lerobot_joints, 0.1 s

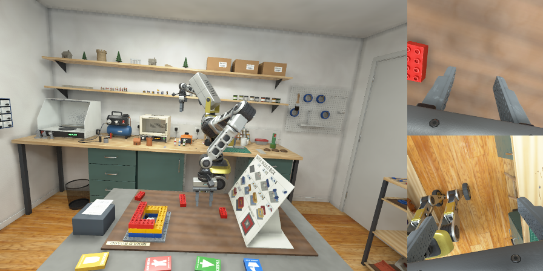R joints 9 126 20 104 -46 105 -156, 297 -358 1283, 0 0 -100, 0 -100 0, 110. L joints 46 130 -103 125 -96 37 90, 76 510 898, -3 4 -100, 100 7 -3, 52. Torso joints 467. Base. Camera 118 1319 1379, -2 -98 -18, -100 1 7
{"right_j1.pos": 8.8, "right_j2.pos": 126.5, "right_j3.pos": 20.0, "right_j4.pos": 104.4, "right_j5.pos": -46.0, "right_j6.pos": 104.9, "right_j7.pos": -155.8, "right_grip.pos": 100, "left_j1.pos": 45.5, "left_j2.pos": 130.2, "left_j3.pos": -102.9, "left_j4.pos": 125.4, "left_j5.pos": -96.4, "left_j6.pos": 36.7, "left_j7.pos": 89.8, "left_grip.pos": 48, "t1.pos": 467.2, "forward.pos": 0.0, "left.pos": 0.0, "turn_left.pos": 0.0}

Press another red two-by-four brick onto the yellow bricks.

{"right_j1.pos": 8.8, "right_j2.pos": 126.6, "right_j3.pos": 20.0, "right_j4.pos": 104.3, "right_j5.pos": -45.9, "right_j6.pos": 104.9, "right_j7.pos": -155.8, "right_grip.pos": 100, "left_j1.pos": 45.0, "left_j2.pos": 137.1, "left_j3.pos": -113.6, "left_j4.pos": 127.4, "left_j5.pos": -95.8, "left_j6.pos": 27.8, "left_j7.pos": 80.5, "left_grip.pos": 48, "t1.pos": 466.9, "forward.pos": 0.0, "left.pos": 0.0, "turn_left.pos": 0.0}
